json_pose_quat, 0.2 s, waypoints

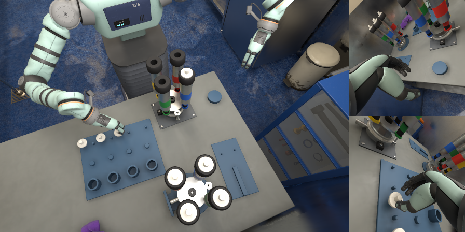R 534 -199 865, 0 0 -100, 64 77 0, 24, tips 13 21 105, 20 58 105, 5 57 106. L 502 358 1002, 0 0 -100, -71 71 0, 43, tips 13 -11 104, 20 -67 105, 5 -67 105. Base. Camera 878 -62 1578, -40 13 -91, 35 94 -2
{"right": {"position": [0.534, -0.199, 0.865], "rotation": [0.001, -0.342, -0.940, 0.000], "gripper": 0.024, "thumb": [0.013, 0.021, 0.105], "index": [0.020, 0.058, 0.105], "middle": [0.005, 0.057, 0.106]}, "left": {"position": [0.502, 0.358, 1.002], "rotation": [0.000, 0.381, -0.924, 0.002], "gripper": 0.043, "thumb": [0.013, -0.011, 0.104], "index": [0.020, -0.067, 0.105], "middle": [0.005, -0.067, 0.105]}, "base": [0.000, 0.000, 0.000]}

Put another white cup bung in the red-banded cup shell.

{"right": {"position": [0.534, -0.198, 0.853], "gripper": 0.015, "thumb": [0.013, 0.026, 0.105], "index": [0.020, 0.053, 0.105], "middle": [0.005, 0.052, 0.106]}, "left": {"rotation": [0.000, 0.379, -0.925, 0.002], "gripper": 0.044}}
